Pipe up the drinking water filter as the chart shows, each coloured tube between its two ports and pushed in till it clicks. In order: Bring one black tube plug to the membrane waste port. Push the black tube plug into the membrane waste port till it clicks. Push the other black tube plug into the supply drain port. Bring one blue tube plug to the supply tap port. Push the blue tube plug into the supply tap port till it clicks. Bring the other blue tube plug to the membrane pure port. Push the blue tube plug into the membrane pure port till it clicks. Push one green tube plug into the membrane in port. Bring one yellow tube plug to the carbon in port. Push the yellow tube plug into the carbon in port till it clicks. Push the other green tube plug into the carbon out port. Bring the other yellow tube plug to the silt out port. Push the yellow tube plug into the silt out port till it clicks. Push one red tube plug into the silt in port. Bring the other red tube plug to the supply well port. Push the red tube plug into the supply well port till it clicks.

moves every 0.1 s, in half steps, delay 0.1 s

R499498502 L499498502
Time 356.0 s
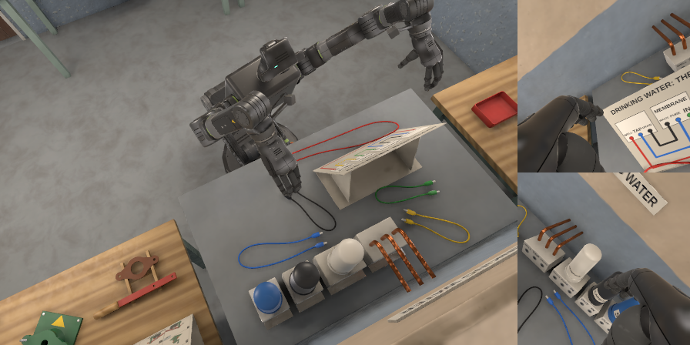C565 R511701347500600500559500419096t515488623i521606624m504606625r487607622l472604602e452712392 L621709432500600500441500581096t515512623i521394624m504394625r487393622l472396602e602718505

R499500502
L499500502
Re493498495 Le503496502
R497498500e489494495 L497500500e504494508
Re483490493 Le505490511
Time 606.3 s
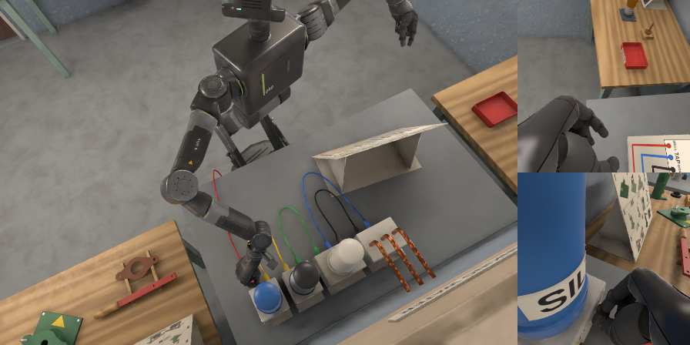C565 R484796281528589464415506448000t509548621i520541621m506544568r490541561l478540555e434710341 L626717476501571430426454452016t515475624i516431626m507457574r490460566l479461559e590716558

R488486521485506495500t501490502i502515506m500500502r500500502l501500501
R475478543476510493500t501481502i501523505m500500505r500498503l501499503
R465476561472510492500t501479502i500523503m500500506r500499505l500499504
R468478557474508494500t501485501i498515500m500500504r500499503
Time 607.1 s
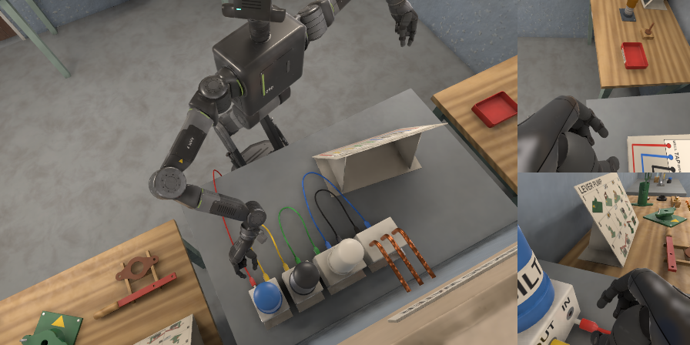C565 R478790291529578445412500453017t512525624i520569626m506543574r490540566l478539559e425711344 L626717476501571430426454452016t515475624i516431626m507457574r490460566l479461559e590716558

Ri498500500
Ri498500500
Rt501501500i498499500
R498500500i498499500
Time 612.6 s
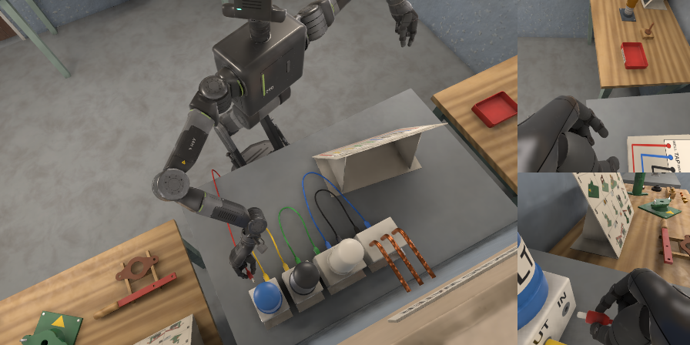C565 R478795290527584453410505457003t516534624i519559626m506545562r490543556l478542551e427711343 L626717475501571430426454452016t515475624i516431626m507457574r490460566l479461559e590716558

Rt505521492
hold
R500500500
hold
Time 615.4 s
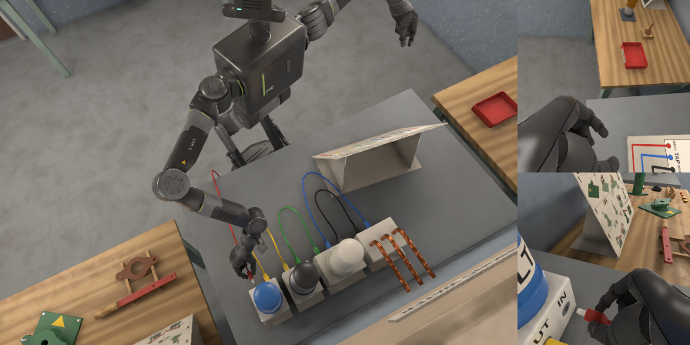C565 R478795290527584453410505457003t520534624i520559626m506545562r490543556l478542551e427711343 L626717475501571430426454452016t515475624i516431626m507457574r490460566l479461559e590716558

hold
hold
hold
hold
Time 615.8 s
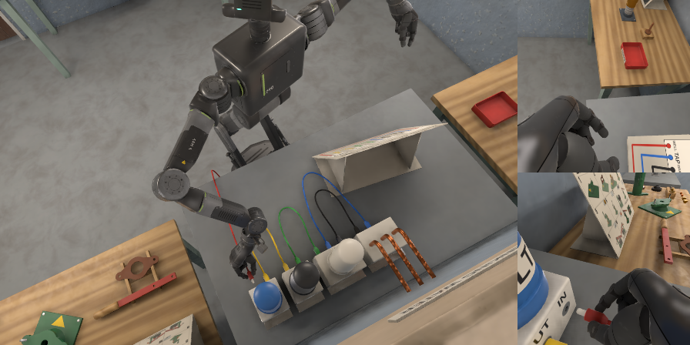C565 R478795290527584453410505457003t520534624i520559626m506545562r490543556l478542551e427711343 L626717475501571430426454452016t515475624i516431626m507457574r490460566l479461559e590716558

hold
hold
hold
R504502489507498505500
R508504482514496507500
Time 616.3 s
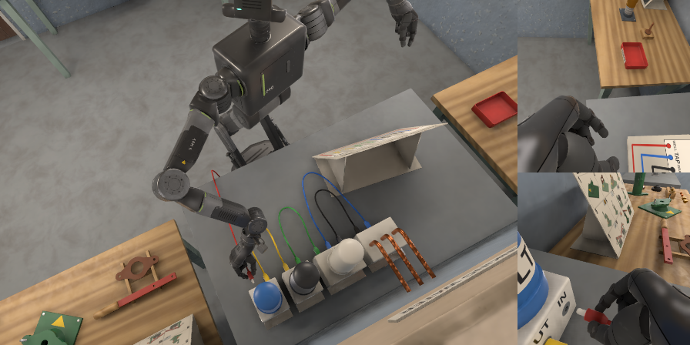C565 R478796290527584453410505457003t520534624i520559626m506545562r490543556l478542551e427711343 L626717475501571430426454452016t515475624i516431626m507457574r490460566l479461559e590716558

R511504477512496506500
R510502481
R507500484
R506500488e511494495
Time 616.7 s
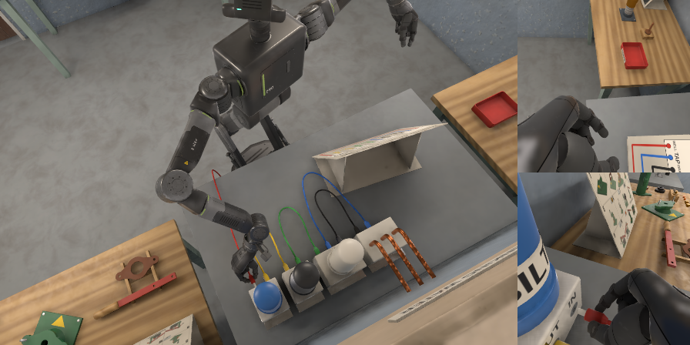C565 R479796287526587459410505456003t520534624i520559626m506545562r490543556l478542551e430711342 L626717475501571430426454452016t515475624i516431626m507457574r490460566l479461559e590716558

R506500488
R506498488
R504498491
Rt504523491i500477490
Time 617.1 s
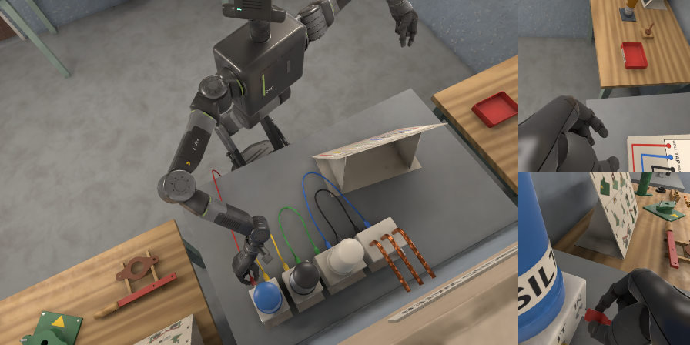C565 R480796285525587459410505456003t520534624i520559626m506545562r490543556l478542551e432711342 L626717476501571430426454452016t515475624i516431626m507457574r490460566l479461559e590716558

Rt504527488i501473487
Rt505531486i503470485
Rt505535482i505468482
Rt506538479i508465480
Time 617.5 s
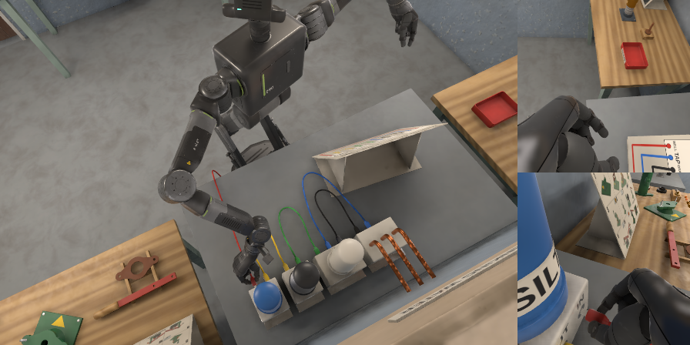C565 R481796285526587459411505455003t519534624i516559625m506545562r490543556l478542551e432711341 L626717476501571430426454452016t515475624i516431626m507457574r490460566l479461559e590716558

Rt506541476i509462477
hold
Rt505541477
R499500494
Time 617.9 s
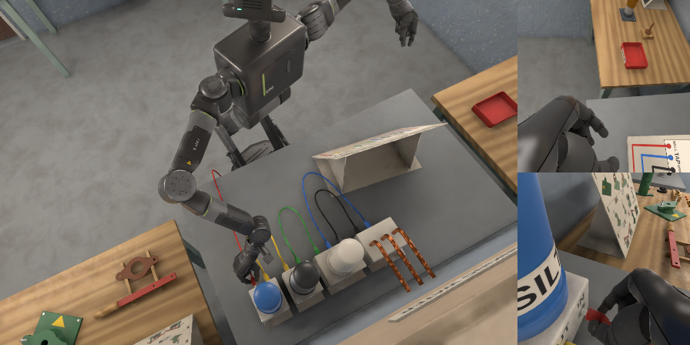C565 R481796285526587459411505455002t520535624i516559625m506545562r490543556l478542551e432711341 L626717476501571430426454452016t515475624i516431626m507457574r490460566l479461559e590716558

R502500489
R505500485
R508500482
R512500479
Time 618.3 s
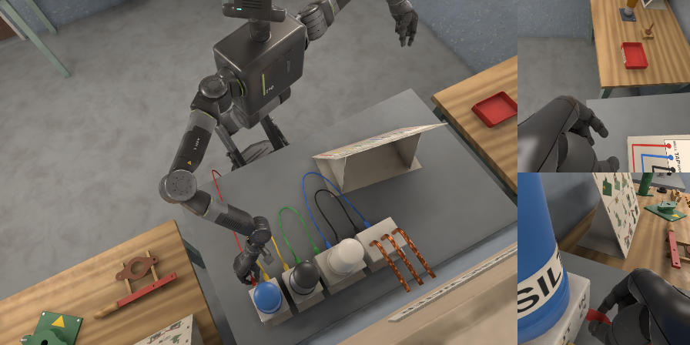C565 R481796284526587459411505455002t519535624i516559625m506545562r490543556l478542551e433711341 L626717476501571430426454452016t515475624i516431626m507457574r490460566l479461559e590716558

R512500479t505540477i509461476
R513500476
R514500478
R514498480
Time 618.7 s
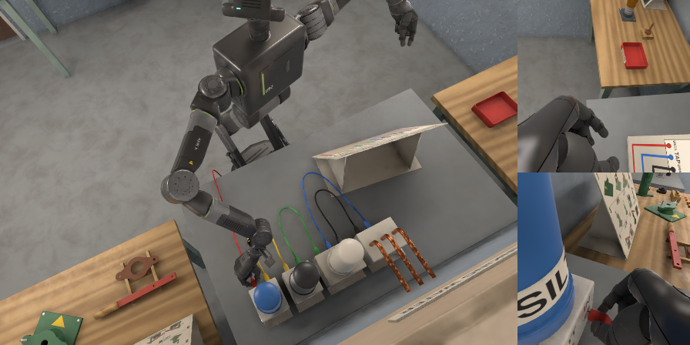C565 R482796282525588459410505456002t517536624i515560626m506545562r490543556l478542551e435711341 L626717476501571430426454452016t515475624i516431626m507457574r490460566l479461559e590716558

R513498485
R515496484t508538479i510458475
hold
R517498484t505538478i509458474
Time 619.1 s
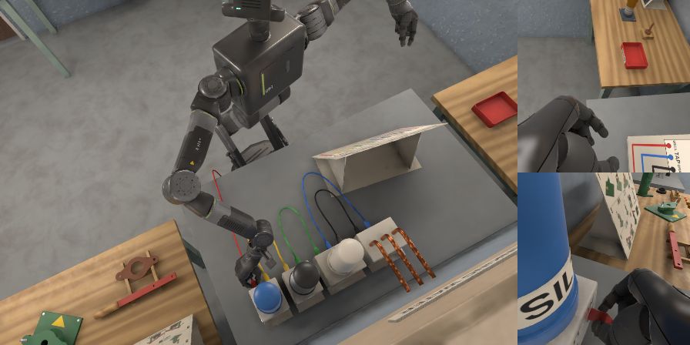C565 R482796282525588459410505456001t516537623i515561626m506545562r490543556l478542551e436711340 L626717476501571430426454452016t515475624i516431626m507457574r490460566l479461559e590716558

R515500484
R511502485
R502500489
R497500495
